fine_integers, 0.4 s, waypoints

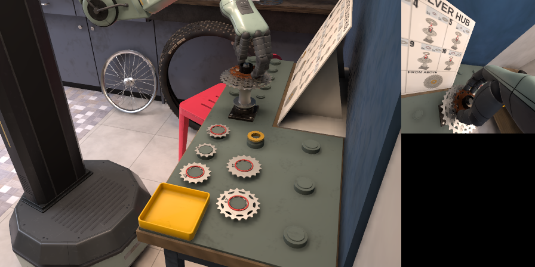R 685 129 142, -1 -2 -100, 84 -54 0, 56, tips 19 19 149, 31 91 150, 8 97 150, -14 51 69. Camera 1033 -659 530, -44 69 -57, 85 52 -3
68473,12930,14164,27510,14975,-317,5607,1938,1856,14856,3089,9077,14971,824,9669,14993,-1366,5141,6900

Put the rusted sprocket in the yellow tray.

68484,12943,14550,27514,14976,-346,4123,2039,3239,14642,3062,8714,14940,748,8769,14779,-1364,5173,6840
